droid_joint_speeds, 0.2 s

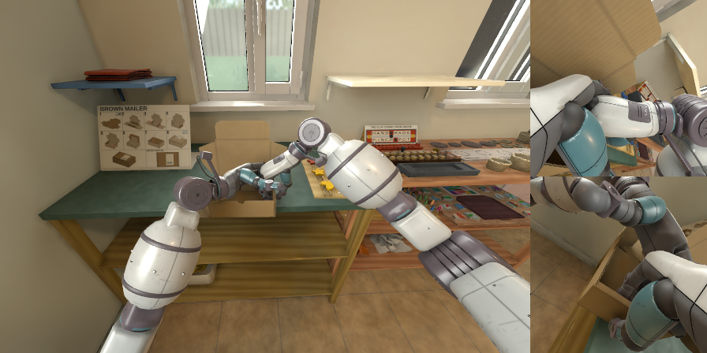R joints 94 31 -43 95 83 -88 -39, 773 -63 40, 5 -1 -100, 5 100 -1, 13, tips 21 42 150, 29 75 152, 6 77 151. L joints 63 13 -17 114 61 -61 76, 744 -72 141, -9 -99 -5, -96 8 25, 119, tips 21 30 142, 30 -146 143, 4 -147 144. Torso joints 274. Base. Head -3 33. Camera 269 -5 444, 84 -5 -54, -5 -100 0

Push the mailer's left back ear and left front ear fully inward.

[0.00, 0.01, 0.00, 0.03, 0.00, -0.01, 0.02, 0.90, -0.001, 0.006, 0.000, 0.000, 0.000, 0.000, 0.000, 0.000, 0.000, 0.00, 0.00, 0.00, 0.00, 0.00, 0.00, 0.00, 0.00, 0.000, 0.000, 0.000, 0.000, 0.000, 0.000, 0.000, 0.000, 0.000, 0.000, 0.000, 0.000, 0.00, 0.00, 0.00]
